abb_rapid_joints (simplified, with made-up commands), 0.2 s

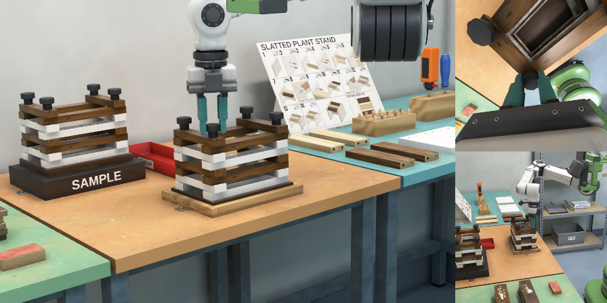R joints 40 104 -99 113 -81 76 95, 710 109 974, 0 0 -100, -40 -92 0, 28. Torso joints 386. Base. Camera -577 856 1280, 83 -50 -23, -52 -85 -3
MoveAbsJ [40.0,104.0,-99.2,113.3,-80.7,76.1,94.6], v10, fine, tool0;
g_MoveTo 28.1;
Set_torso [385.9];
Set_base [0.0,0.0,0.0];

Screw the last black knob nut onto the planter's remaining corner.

MoveAbsJ [39.7,105.4,-100.2,113.3,-79.8,74.8,121.9], v30, fine, tool0;
g_MoveTo 0.0;
